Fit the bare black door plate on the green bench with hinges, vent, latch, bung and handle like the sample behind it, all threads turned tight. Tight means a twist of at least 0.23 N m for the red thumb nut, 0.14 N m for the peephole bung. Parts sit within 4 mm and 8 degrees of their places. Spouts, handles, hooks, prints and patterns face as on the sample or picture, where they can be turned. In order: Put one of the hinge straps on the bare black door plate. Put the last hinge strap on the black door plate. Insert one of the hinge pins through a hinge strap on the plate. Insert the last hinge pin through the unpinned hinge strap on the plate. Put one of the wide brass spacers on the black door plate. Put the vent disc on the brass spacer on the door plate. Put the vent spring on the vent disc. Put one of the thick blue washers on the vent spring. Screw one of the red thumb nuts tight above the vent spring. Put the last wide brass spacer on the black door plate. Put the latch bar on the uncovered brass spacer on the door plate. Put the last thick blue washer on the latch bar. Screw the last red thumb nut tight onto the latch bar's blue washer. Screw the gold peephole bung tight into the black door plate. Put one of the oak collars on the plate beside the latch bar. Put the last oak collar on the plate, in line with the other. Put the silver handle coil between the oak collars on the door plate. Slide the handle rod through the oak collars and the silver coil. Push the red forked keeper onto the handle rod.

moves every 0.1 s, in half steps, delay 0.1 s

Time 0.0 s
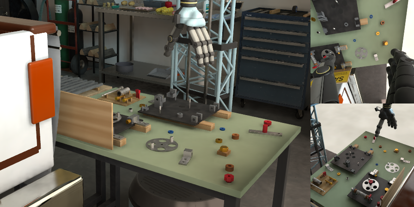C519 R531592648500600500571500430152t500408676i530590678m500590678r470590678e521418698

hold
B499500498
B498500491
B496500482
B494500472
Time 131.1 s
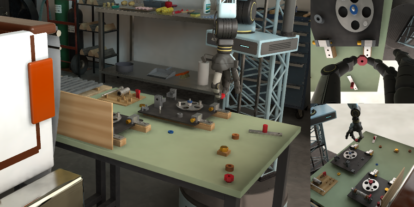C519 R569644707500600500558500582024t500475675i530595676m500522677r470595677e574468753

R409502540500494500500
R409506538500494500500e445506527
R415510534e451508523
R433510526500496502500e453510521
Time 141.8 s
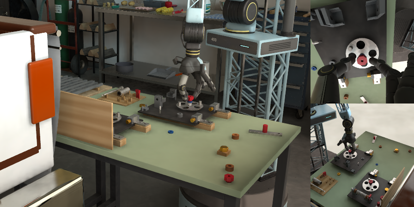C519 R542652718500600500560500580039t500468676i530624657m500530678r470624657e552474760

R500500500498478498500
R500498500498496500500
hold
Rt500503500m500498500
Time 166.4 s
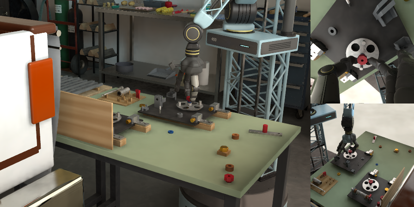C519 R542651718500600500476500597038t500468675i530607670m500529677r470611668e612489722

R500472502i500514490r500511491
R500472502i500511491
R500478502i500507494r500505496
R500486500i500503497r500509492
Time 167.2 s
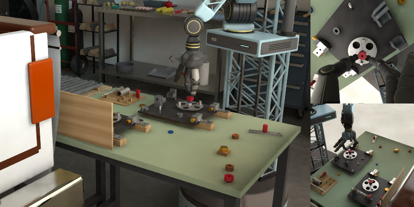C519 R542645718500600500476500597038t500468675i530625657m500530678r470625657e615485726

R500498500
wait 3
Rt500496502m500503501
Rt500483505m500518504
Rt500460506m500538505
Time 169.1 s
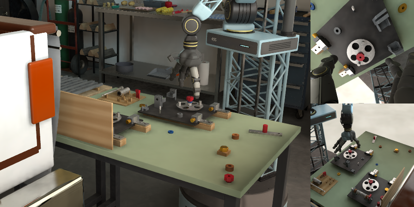C519 R538643720500600500459500591133t500420676i530625657m500576678r470625657e610483727

R472494511500470500500t500507500m500489500
R470496511500470500500t500506500m500489500
R472498511500470500500t500507499m500489500
R474498511500470500500t500507499m500489500
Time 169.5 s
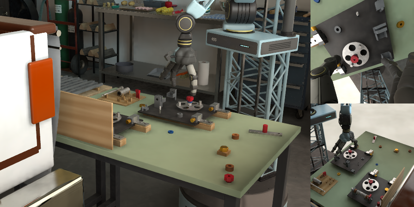C519 R532642722500600500441500581115t500427677i530625657m500565678r470625657e603482729

R472500511500472500500t500508499m500489500
R472500509500472500500t500508500m500489500
R472500509500470500500t500509500m500488497e472500505
R472500511500470500500t500509500m500488492
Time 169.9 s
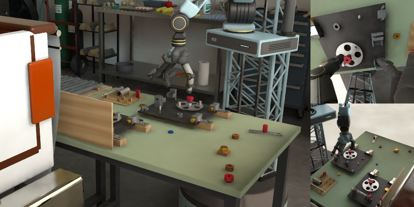C519 R526642724500600500425500566093t500435676i530625657m500551678r470625657e596481730

R472502511500470500500t500510500m500488488
R472502511500470500500t500510500m500490485
R472504511500472502500t500509500m500490489
R472504511500472502500t500509496m500496494
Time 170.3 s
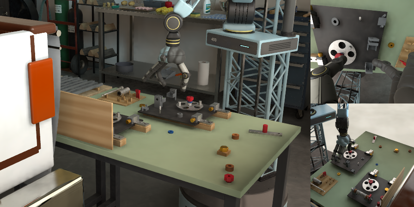C519 R520642727500600500412500547066t500446676i530625657m500535664r470625657e589480732

R472504511500470500500t500510491m500497498
R472504511500470500500t500511487m500496500
R472506511500470500500t500511485e470504505
R474506509500470500500t500510489
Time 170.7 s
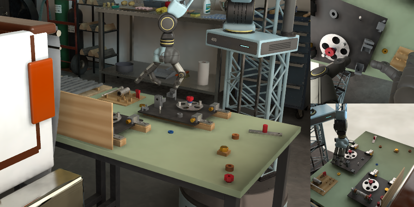C519 R513643729500600500403500525048t500459666i530625657m500530660r470625657e581481734

R474508509500470500500t500507497m500498499
R472508511500472500500t500502503i500497503m500490496r500496503
R472508511500472500500t500496501i500500499m500501500r500499500
R474510509498470500500t500499499i500500499m500502501r500501499
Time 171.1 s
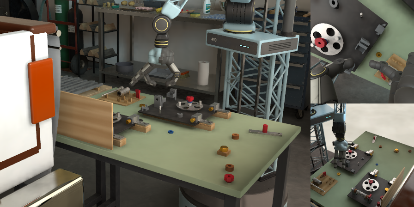C519 R507645731500600501400500503034t500467660i530624658m500524658r470623659e574481736

R474510509498470500500t500501498
R474510511500472500500i500502499
R476512509500470500500t500502499
R476514509500470502500t500503499
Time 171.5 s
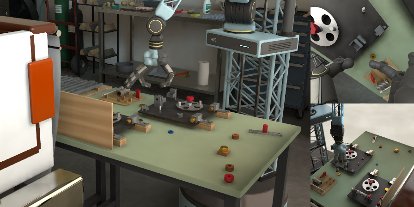C519 R502648733500600500402500480038t500466658i530626656m500528660r470625656e566482739

R476516509500470500500e470510505
R476516509500472500500e468512505
R478518507500472500500e466510509
R478518509500470500500e466510513
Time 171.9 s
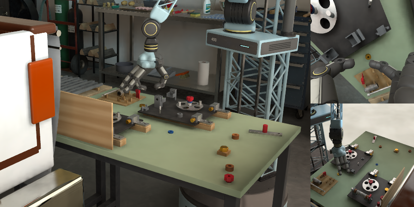C519 R496651735500600500409500458036t500469658i530625657m500528660r470625656e558485741

R480520508500470500500e466510513
R482522508498470500500e466510511
R482522508498470500500e466512511
R484524506500470502500e466512513
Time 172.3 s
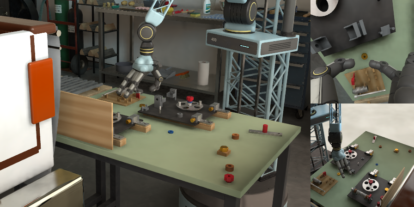C519 R492656737500600500422500438036t500469658i530625657m500528660r470625656e551487743

R486526506500472502500e468514513
R490526504500472500500
R492522502500476500500
R494518502500480500500
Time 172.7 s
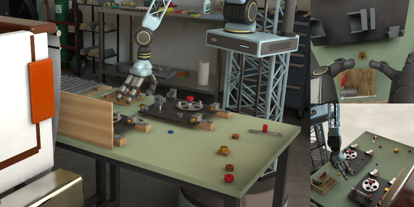C519 R489662738500600500437500422036t500469658i530625657m500528660r470625656e545491745

R498512502498488500500
R498504502498496500500
hold
R500500500500500500500
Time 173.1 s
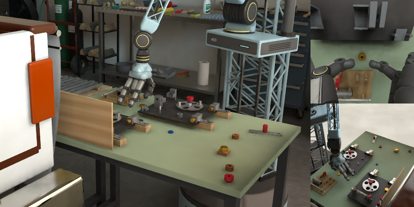C519 R489664738500600500443500418036t500469658i530625657m500528660r470625656e542491746

R500500500
hold
hold
R500508500
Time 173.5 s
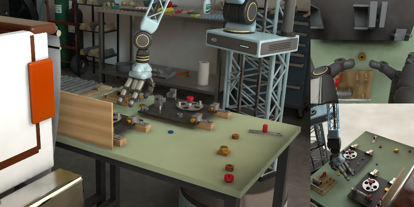C519 R489664738500600500443500418036t500469658i530625657m500528660r470625656e542491746

R500516500
R500524500
R500528500
R500528500
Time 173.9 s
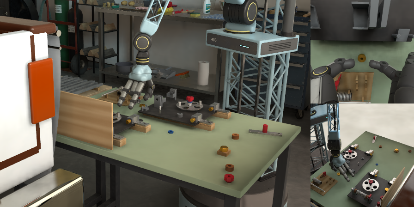C519 R489668738500600500443500418036t500469658i530625657m500528660r470625656e539495746

R500522500
R502516500
R502510500
hold
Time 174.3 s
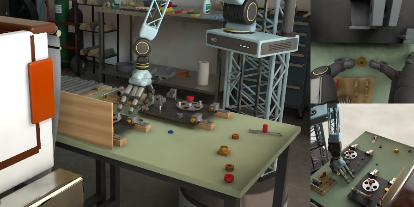C519 R489672738500600500443500418036t500469658i530625657m500528660r470625656e537497745

Rt500501500m500499500
Rt500504500m500496500
hold
Rt500504501m500496501
R498502502t500504501m500496501
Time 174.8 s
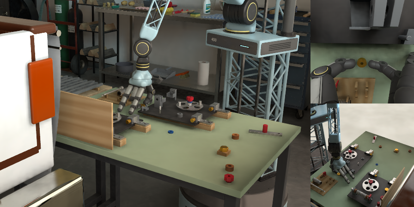C519 R489672738500600500443500418029t500472657i530625657m500524659r470625656e537497745

Rm500496501
Rt500503500m500495500
Rt500503500m500495500
Rt500504500m500495500
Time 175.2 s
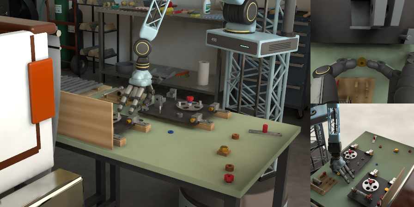C519 R489672738500600500443500418023t500474658i530625657m500520660r470625656e537497745

Rt500500499m500498499r500499501
R500504500t500504498i500497503m500492496r500494505
Rt500508495i500493506m500486492r500493506
R500502500t500509496i500490508m500485492r500493506
